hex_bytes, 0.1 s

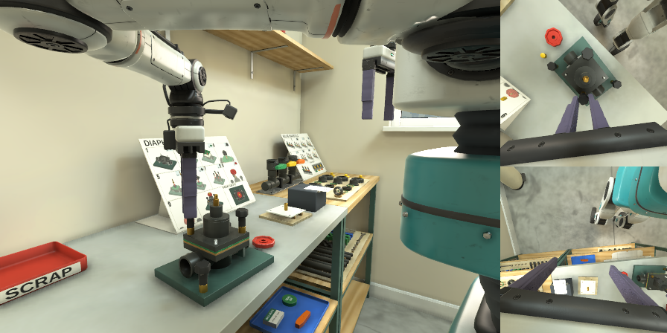R 345 -37 745, 0 100 0, -73 0 -68, 128. L -122 160 533, 0 100 0, 31 0 -95, 24. Base. Camera 1113, 0 13 99, 100 0 0

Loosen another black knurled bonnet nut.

8008008008008008000008008008007FC803556E12800800800
